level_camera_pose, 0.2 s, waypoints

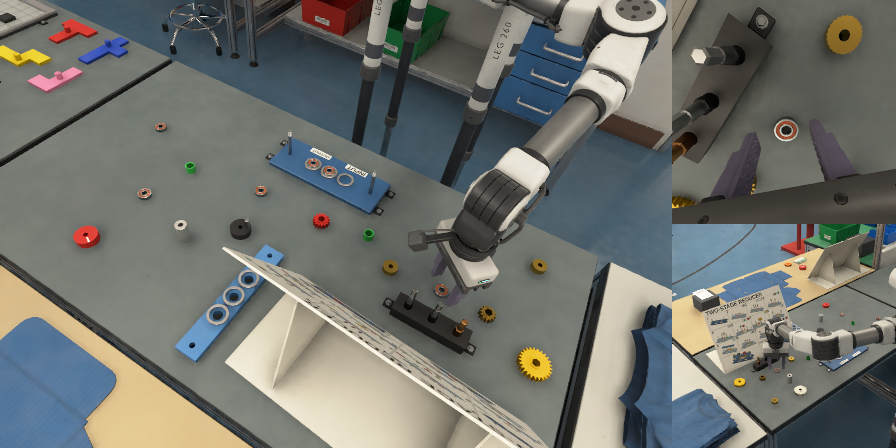R 245 632 371, -1 100 0, -30 0 96, 50. Base. Camera 662, 7 79 61, 100 -9 0
R561658343499600500470500596050 B500500500

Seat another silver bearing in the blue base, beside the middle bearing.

R561659343499600500471500596041
